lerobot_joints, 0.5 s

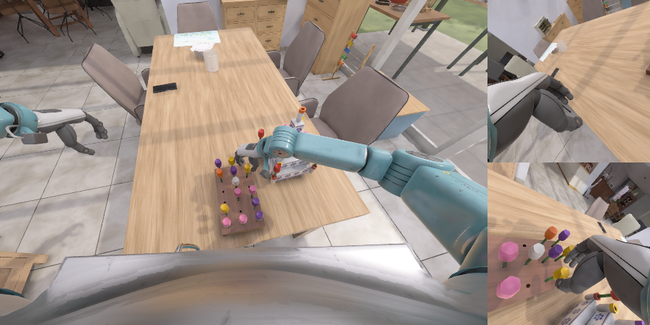R joints 56 30 -79 101 45 -52 20, 439 -26 139, 0 0 -100, 60 80 0, 37, tips 15 21 124, 21 73 125, 4 73 125. L joints 52 93 -52 123 71 -53 32, 419 401 319, 0 0 -100, -99 10 0, 41, tips 15 -19 124, 21 -75 126, 4 -75 125. Torso joints 388. Base. Head -2 57. Camera 112 -2 671, 54 -2 -84, -4 -100 0
{"right_j1.pos": 56.5, "right_j2.pos": 30.1, "right_j3.pos": -79.4, "right_j4.pos": 101.2, "right_j5.pos": 44.9, "right_j6.pos": -52.0, "right_j7.pos": 20.1, "right_grip.pos": 39, "right_thumb_x.pos": 15.0, "right_thumb_y.pos": 20.5, "right_thumb_z.pos": 124.1, "right_index_x.pos": 20.9, "right_index_y.pos": 72.9, "right_index_z.pos": 125.5, "right_middle_x.pos": 3.7, "right_middle_y.pos": 73.0, "right_middle_z.pos": 124.8, "left_j1.pos": 52.0, "left_j2.pos": 92.9, "left_j3.pos": -52.2, "left_j4.pos": 122.8, "left_j5.pos": 70.6, "left_j6.pos": -52.5, "left_j7.pos": 31.8, "left_grip.pos": 43, "left_thumb_x.pos": 14.7, "left_thumb_y.pos": -18.9, "left_thumb_z.pos": 124.0, "left_index_x.pos": 21.1, "left_index_y.pos": -75.4, "left_index_z.pos": 125.6, "left_middle_x.pos": 3.8, "left_middle_y.pos": -75.2, "left_middle_z.pos": 125.4, "t1.pos": 388.1, "forward.pos": 0.0, "left.pos": 0.0, "turn_left.pos": 0.0, "pan.pos": -2.0, "tilt.pos": 57.2}

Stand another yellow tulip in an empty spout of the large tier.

{"right_j1.pos": 55.2, "right_j2.pos": 29.4, "right_j3.pos": -81.4, "right_j4.pos": 97.9, "right_j5.pos": 43.6, "right_j6.pos": -48.4, "right_j7.pos": 19.7, "right_grip.pos": 39, "right_thumb_x.pos": 15.2, "right_thumb_y.pos": 20.4, "right_thumb_z.pos": 124.1, "right_index_x.pos": 20.9, "right_index_y.pos": 72.5, "right_index_z.pos": 125.5, "right_middle_x.pos": 3.7, "right_middle_y.pos": 73.1, "right_middle_z.pos": 125.0, "left_j1.pos": 52.0, "left_j2.pos": 92.9, "left_j3.pos": -52.2, "left_j4.pos": 122.8, "left_j5.pos": 70.6, "left_j6.pos": -52.5, "left_j7.pos": 31.8, "left_grip.pos": 44, "left_thumb_x.pos": 14.8, "left_thumb_y.pos": -18.7, "left_thumb_z.pos": 124.0, "left_index_x.pos": 21.0, "left_index_y.pos": -76.0, "left_index_z.pos": 125.5, "left_middle_x.pos": 3.8, "left_middle_y.pos": -75.9, "left_middle_z.pos": 125.3, "t1.pos": 388.3, "forward.pos": -0.1, "left.pos": 0.2, "turn_left.pos": 0.0, "pan.pos": -2.0, "tilt.pos": 57.2}
